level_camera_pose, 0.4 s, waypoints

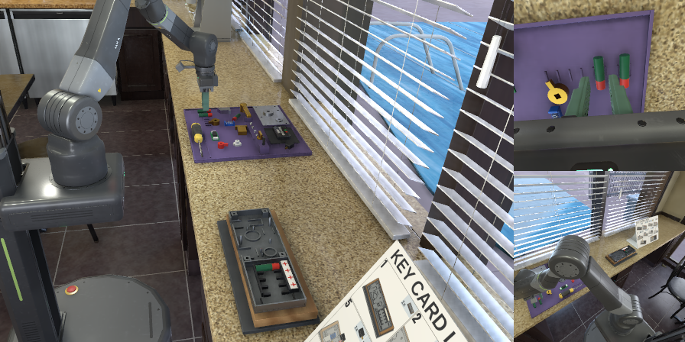R -158 621 1503, 0 100 0, -22 0 98, 23. Base. Camera 1544, 3 51 86, 100 -5 0
R461655626500600500478500598023 B500500500

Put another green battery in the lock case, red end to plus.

R461662626
